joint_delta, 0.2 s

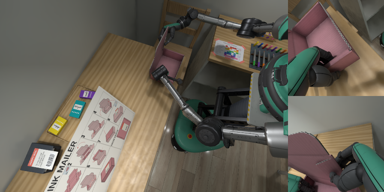R joints 24 40 -17 86 92 -49 16, 564 -189 944, -1 86 -51, 100 -1 -2, 2, tips 15 36 121, 23 52 124, 4 53 123, -12 53 121, -27 55 109. L joints 45 9 -43 69 56 -82 -58, 494 2 819, 1 17 -99, 5 98 17, 4, tips 15 -50 122, 21 -68 124, 4 -69 123, -13 -69 121, -27 -87 110. Torso joints 303. Base. Camera 472 417 1570, 11 -36 -93, -93 -36 2

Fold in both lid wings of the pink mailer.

R504499499495501498499498t501519493i497483493m500489496r500497499l500497500 L500493493480492509495496t505467478i499517495m500505499r500503499l500499499 B500500500
